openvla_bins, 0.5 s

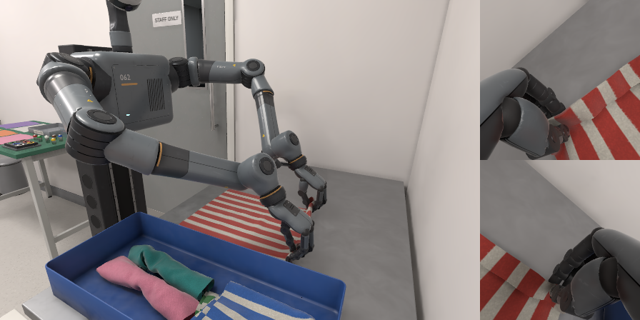R 137 221 661, -3 94 34, 88 18 -44, 0, tips 17 44 121, 24 56 125, 6 55 123, -13 51 121. L 229 152 865, -2 94 34, -88 -18 44, 0, tips 17 -45 120, 24 -58 124, 6 -57 124, -13 -53 121. Base. Camera 1260, 0 -95 -32

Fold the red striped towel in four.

130 134 129 119 133 113 0 128 128 128 128 128 128 128 128 128 128 128 128 130 133 128 118 134 113 0 128 128 128 128 128 128 128 128 128 128 128 128 128 128 128
